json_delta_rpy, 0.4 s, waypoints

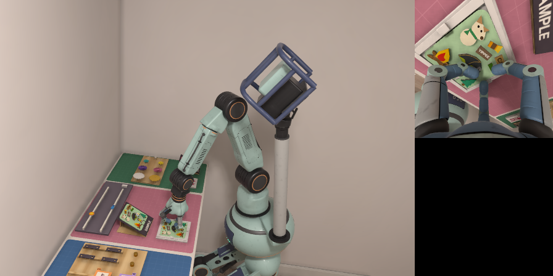R 305 65 13, 3 -12 -99, 23 -96 13, 27, tips 0 -18 127, 21 12 133, -20 11 133. Base. Camera 495 1226 1004, -22 -88 -43, -98 19 11

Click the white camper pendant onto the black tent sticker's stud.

{"arm": {"position": {"x": 0.1, "y": -3.7, "z": -0.4}, "rotation": {"roll": -0.3, "pitch": 0.5, "yaw": 0.0}, "grip": 0.27, "thumb": {"thumb_x": 0.0, "thumb_y": -18.4, "thumb_z": 13.6}, "index": {"index_x": -0.1, "index_y": -0.3, "index_z": -0.1}, "middle": {"middle_x": 0.3, "middle_y": -0.3, "middle_z": 0.1}}, "base": {"forward": 0.2, "left": -0.1, "turn_left": 0.0}}
